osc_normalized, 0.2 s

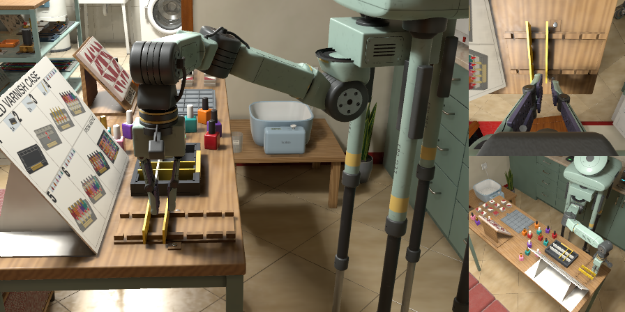R 710 382 88, 0 0 -100, -98 18 1, 16. Base. Camera 790 1277 562, -21 -89 -40, -97 22 1

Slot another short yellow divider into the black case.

[0.000, 0.001, -0.013, 0.000, 0.000, 0.000, 0.73, 0.000, 0.000, 0.000]
